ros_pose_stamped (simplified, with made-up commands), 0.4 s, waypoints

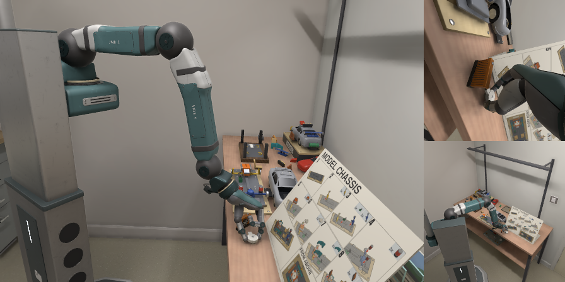R 208 -574 18, -33 -39 -86, 77 -64 0, 15, tips 15 26 124, 16 66 125, 7 44 68. Base. Camera -432 -887 539, 77 56 -32, 60 -80 3
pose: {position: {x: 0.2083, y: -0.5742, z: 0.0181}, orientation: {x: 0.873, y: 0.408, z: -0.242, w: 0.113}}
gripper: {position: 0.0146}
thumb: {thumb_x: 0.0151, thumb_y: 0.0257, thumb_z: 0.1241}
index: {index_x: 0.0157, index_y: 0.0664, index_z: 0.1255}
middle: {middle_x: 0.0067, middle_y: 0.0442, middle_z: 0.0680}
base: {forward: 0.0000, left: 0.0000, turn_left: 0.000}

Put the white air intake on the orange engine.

pose: {position: {x: 0.2074, y: -0.5747, z: 0.0604}, orientation: {x: 0.873, y: 0.407, z: -0.242, w: 0.112}}
gripper: {position: 0.0006}
thumb: {thumb_x: 0.0170, thumb_y: 0.0436, thumb_z: 0.1193}
index: {index_x: 0.0180, index_y: 0.0494, index_z: 0.1203}
middle: {middle_x: 0.0067, middle_y: 0.0443, middle_z: 0.0636}
